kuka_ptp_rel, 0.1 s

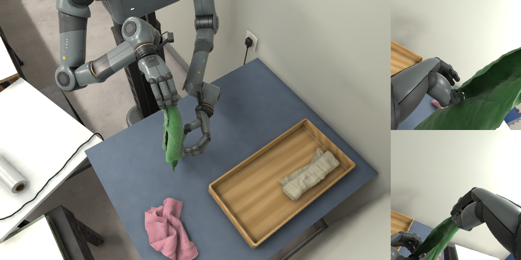R joints 18 34 -32 136 -19 -85 55, 547 -162 1245, 58 -8 -81, 80 -14 59, 0, tips 16 45 121, 24 56 124, 6 57 123, -13 53 121. L joints 16 2 -38 84 32 -11 65, 594 -156 1046, 10 -99 -13, -99 -11 0, 29, tips 17 -24 123, 26 -70 124, 6 -70 125, -15 -69 121. Torso joints 809. Base. Camera 1009 -362 1938, -43 26 -87, 54 84 -1

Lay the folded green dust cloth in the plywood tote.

L: GRIP(19.9)
L: SET_thumb({thumb_x -1.0, thumb_y 6.9, thumb_z 2.0})
L: SET_index({index_x -0.1, index_y -1.5, index_z 1.0})
L: SET_middle({middle_x 0.0, middle_y 1.4, middle_z 1.0})
